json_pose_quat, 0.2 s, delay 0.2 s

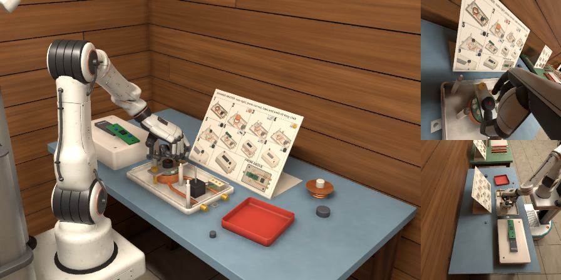R 496 174 72, -1 0 -100, 70 -71 -1, 30, tips 23 31 156, 23 102 157, 9 62 106, -14 57 93, -30 56 85. Base. Camera -384 -929 787, 64 65 -41, 72 -70 2
{"arm": {"position": [0.496, 0.174, 0.072], "rotation": [0.003, -0.924, -0.381, 0.003], "gripper": 0.030, "thumb": [0.023, 0.031, 0.156], "index": [0.023, 0.102, 0.157], "middle": [0.009, 0.062, 0.106], "ring": [-0.014, 0.057, 0.093], "little": [-0.030, 0.056, 0.085]}, "base": [0.000, 0.000, 0.000]}

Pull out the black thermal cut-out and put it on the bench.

{"arm": {"position": [0.495, 0.175, 0.062], "rotation": [0.003, -0.925, -0.381, 0.003], "index": [0.023, 0.101, 0.157]}}
